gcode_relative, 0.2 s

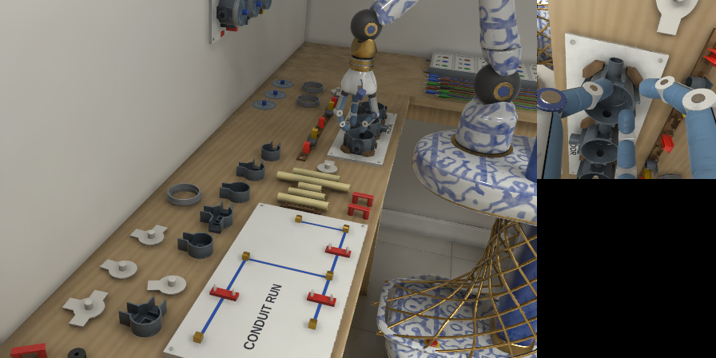R 391 144 91, 0 0 -100, 94 -33 0, 31, tips 0 -24 146, 20 11 146, -20 12 146. Base. Camera 255 1476 655, 22 -84 -49, -96 -28 5

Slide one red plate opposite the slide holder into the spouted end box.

G91 G1 X25.9 Y10.3 Z2.9 A0.0 B0.0 C18.2 S31.3
